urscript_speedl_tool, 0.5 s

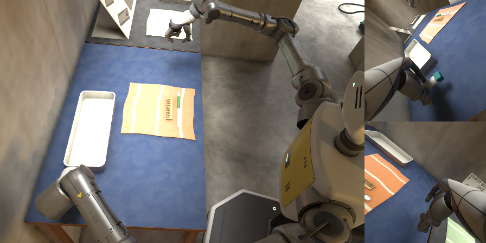R 63 817 1037, 0 100 -1, -100 0 -8, 20, tips 16 25 122, 17 77 123, 7 47 80, -11 44 71. L -254 917 368, -18 98 2, -8 1 -100, 5, tips 17 -36 123, 18 -67 124, 7 -47 70, -11 -45 61. Base. Camera 980, 8 80 59, 99 -10 0

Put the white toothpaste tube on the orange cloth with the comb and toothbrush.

speedl(in_tool([0.000, 0.000, 0.000, 0.00, 0.00, 0.00]), a=5) # right
rq_move(205) # right
set_thumb([0.000, 0.000, 0.000]) # right
set_index([0.000, 0.000, 0.000]) # right
set_middle([0.000, 0.000, 0.000]) # right
set_ring([0.000, 0.000, 0.000]) # right
speedl(in_tool([0.053, -0.115, -0.108, -0.09, 0.01, -0.44]), a=5) # left
rq_move(255) # left
set_thumb([0.000, 0.000, 0.000]) # left
set_index([0.000, 0.000, 0.000]) # left
set_middle([0.000, -0.003, -0.002]) # left
set_ring([0.000, -0.002, -0.002]) # left
set_base([0.000, 0.000, 0.000])
